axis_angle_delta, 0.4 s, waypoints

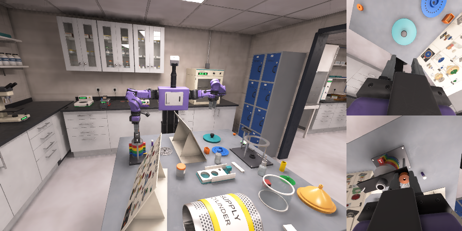R 626 -362 186, 0 0 -100, -100 8 0, 27. L 449 299 312, -1 0 -100, 50 -87 0, 44. Base. Camera 1646 -267 646, -93 16 -32, 16 99 4

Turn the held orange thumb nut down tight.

right position: 0.0 0.0 0.0; rotation: 0.00 0.00 -1.00 13.0; gripper: 2.3
left position: 0.0 0.0 0.0
base: 0.0 0.0 0.0
